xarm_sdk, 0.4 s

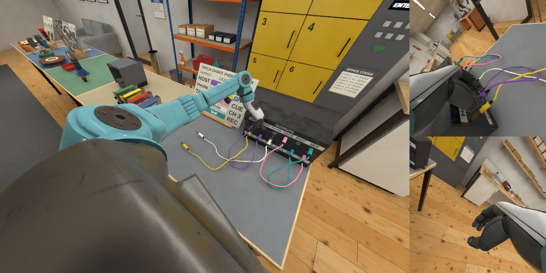R 428 -402 1123, 0 0 -100, 100 0 0, 24, tips 15 27 124, 23 66 125, 7 67 125. L 538 321 985, 1 0 -100, -23 97 -1, 7, tips 14 -36 124, 23 -58 125, 6 -58 125. Base. Head 55 48. Camera 87 64 1449, 39 54 -75, 82 -58 0
right.set_servo_cartesian([428.1, -402.4, 1123.3, 180.0, -0.2, 90.1])
right.set_gripper_position(216)
right.move_thumb(15.0, 27.1, 124.0)
right.move_index(23.5, 66.1, 125.2)
right.move_middle(6.7, 66.9, 125.1)
left.set_servo_cartesian([538.1, 320.6, 985.4, -179.7, 0.4, -166.4])
left.set_gripper_position(66)
left.move_thumb(14.4, -35.6, 123.5)
left.move_index(23.4, -58.2, 125.0)
left.move_middle(5.6, -57.8, 125.0)
base.move(0.0, 0.0, 0.0)
head.move(54.6, 48.2)

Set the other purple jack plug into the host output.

right.set_servo_cartesian([427.8, -402.4, 1123.5, 180.0, -0.2, 90.1])
right.set_gripper_position(218)
right.move_thumb(15.0, 27.2, 124.0)
right.move_index(23.5, 66.4, 124.9)
right.move_middle(6.6, 66.8, 125.1)
left.set_servo_cartesian([545.0, 322.8, 987.1, -179.7, 0.4, -166.6])
left.set_gripper_position(0)
left.move_thumb(16.8, -58.4, 113.8)
left.move_index(21.4, -46.4, 120.2)
left.move_middle(5.2, -46.7, 119.8)
head.move(54.5, 48.2)
